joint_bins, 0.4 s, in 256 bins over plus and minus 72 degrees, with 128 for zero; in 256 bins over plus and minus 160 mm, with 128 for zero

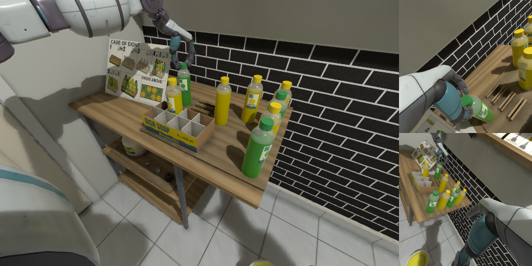R joints 127 58 -51 126 95 -90 30, 576 -158 343, 0 0 -100, 77 64 0, 119, tips 21 -14 152, 30 130 154, 6 130 155. L joints -6 105 48 88 100 -58 0, 767 597 218, 0 1 -100, -99 16 1, 37, tips 22 -30 153, 30 -87 154, 6 -89 154. Torso joints 274. Base. Camera 244 55 451, 58 49 -65, 65 -76 0

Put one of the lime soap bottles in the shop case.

128 128 128 128 128 128 128 255 128 128 128 128 128 128 128 128 128 128 128 128 128 128 128 128 82 128 128 129 128 129 128 128 131 128 128 128 128 128
